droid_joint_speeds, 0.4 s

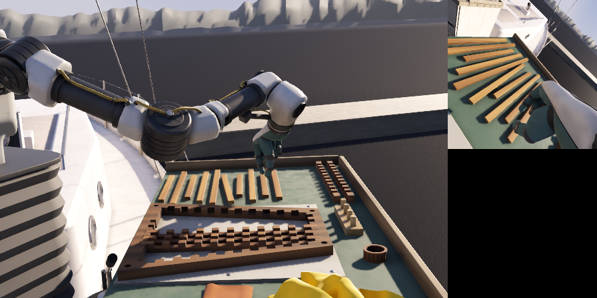R joints 25 59 74 89 -86 -61, 450 -525 74, 3 3 -100, 64 77 4, 9, tips 15 30 124, 15 64 125, 7 44 74, -10 40 66, -22 40 59. Torso joints 391. Base. Camera -820 -1168 448, 84 50 -21, 51 -86 -5

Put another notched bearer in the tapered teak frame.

[-0.03, 0.02, 0.02, 0.03, 0.02, 0.01, 0.90, 0.000, 0.000, 0.000, 0.000, 0.000, 0.000, 0.000, 0.000, 0.000, 0.000, 0.000, 0.000, 0.000, 0.000, 0.000, 0.000, 0.084, -0.049, 0.419]
